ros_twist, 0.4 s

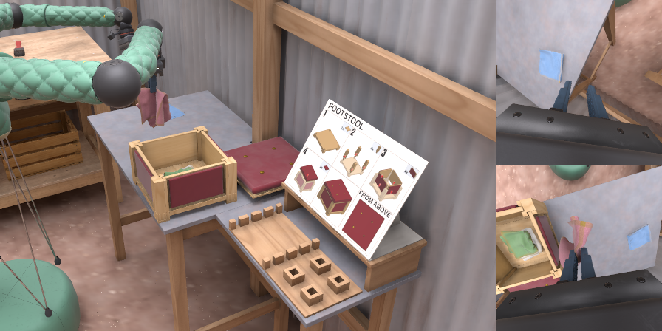R 636 -220 301, 0 14 -99, 5 99 14, 8. L 754 343 170, 0 -43 -90, -17 89 -42, 30. Base. Camera 43 -1941 1103, 42 74 -53, 87 -49 1

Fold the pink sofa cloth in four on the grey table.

right_twist: {linear: {x: -0.001, y: -0.179, z: 0.001}, angular: {x: 0.04, y: 0.00, z: 0.00}}
right_gripper: {position: 0.005}
left_twist: {linear: {x: 0.000, y: -0.001, z: 0.001}, angular: {x: 0.00, y: 0.00, z: 0.00}}
left_gripper: {position: 0.030}
cmd_vel: {linear: {x: 0.000, y: 0.000}, angular: {z: 0.000}}
